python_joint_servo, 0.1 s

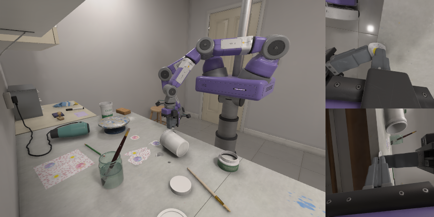R joints 53 96 -15 96 -77 -90 64, 329 -217 2, 87 48 -14, 12 7 99, 1. L joints -62 102 -32 67 41 36 115, 360 -211 13, 0 0 -100, 100 0 0, 0. Torso joints 386. Camera 975 361 394, -66 -68 -30, -72 70 0
right.servo_j([0.930, 1.668, -0.266, 1.674, -1.342, -1.576, 1.110])
right.gripper.move(0.001)
left.servo_j([-1.077, 1.786, -0.558, 1.173, 0.712, 0.625, 2.007])
left.gripper.move(0.000)
torso.move(0.386)

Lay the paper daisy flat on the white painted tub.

right.servo_j([0.957, 1.679, -0.240, 1.703, -1.300, -1.589, 1.068])
right.gripper.move(0.005)
left.servo_j([-1.077, 1.789, -0.558, 1.171, 0.711, 0.626, 2.007])
